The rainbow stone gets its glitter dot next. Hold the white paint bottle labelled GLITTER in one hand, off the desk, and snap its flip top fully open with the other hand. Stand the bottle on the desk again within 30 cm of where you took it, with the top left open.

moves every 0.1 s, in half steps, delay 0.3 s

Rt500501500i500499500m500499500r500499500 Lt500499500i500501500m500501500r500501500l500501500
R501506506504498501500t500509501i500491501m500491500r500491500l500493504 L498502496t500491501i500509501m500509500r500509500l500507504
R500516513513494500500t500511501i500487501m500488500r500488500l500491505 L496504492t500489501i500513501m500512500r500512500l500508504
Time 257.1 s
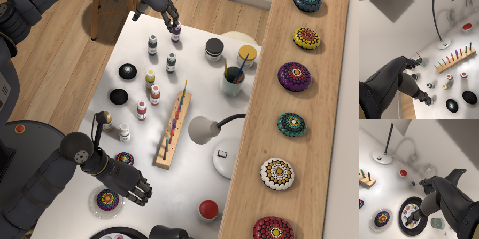C562 R487768343500600500596500473096t515488623i521606624m504606625r487607622l472604602e409756301 L501754467500600500404500527096t515512623i521394624m504394625r487393622l472396602e445752531

R500528523523490500500t500515501i500486501m500488500r500488500l501491504 L494508488t500485501i500514501m500512500r500512500
R501540531530488501500t500513500i500488500m500488500r500488500l501490504 L494512482500498500500t500487500i500512500m500512500r500512500l501507503
R501546537534486502500t500502500i500499500m500499500r500493500l500494502 L493514479t500487500i500511500m500512500r500512500l501508503
R501548537534484502500t500511500i500494500m500496500r500493500l500493502 L491514480t500498500i500500499m500501500r500507500l500508503
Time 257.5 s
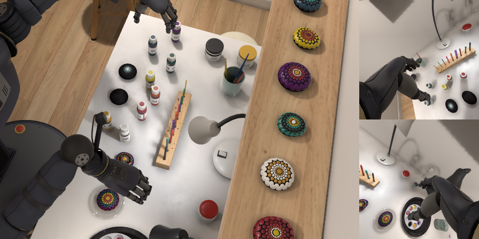C562 R487771346499600509597503477079t515499624i521593626m504595625r488595622l472596607e409759300 L501755466500600500404500527080t515501624i521407626m504405625r488405622l472403606e445752531

R501546537534484502500t500504500i500497500m500496500r500497500 L491512480t500488500i500505500m500503500r500506500l500509501
R501546537536486503500t500504500m500495500r500497500l500498500 L491512480500498500500t500497500i500503500m500504500l500505500
R503548538536486503500t500501500m500499500r500499500 L492514478t500490499i500507500m500505499l500503500
R503548538536484500500t500513499i500494500m500497500 L493514479t501480497i500513499m500508499
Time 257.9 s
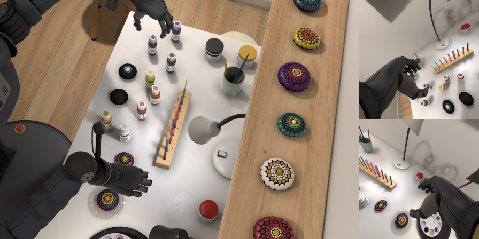C562 R487781355496594533599508489062t515510625i521585626m504589625r488586622l472587609e407770298 L499758462500600500404500526062t515490625i521414625m504412625r488416622l472413610e446752530

R503548538536484500500t500499500i500500499m500498500 L492514481t500503500i500499500m500502500
R503548538534486502500i500501500 L492514481500498500500
R502548540534486502500 L491512480i500493500
R502550540536486503500e494554511 L491512480i500498500
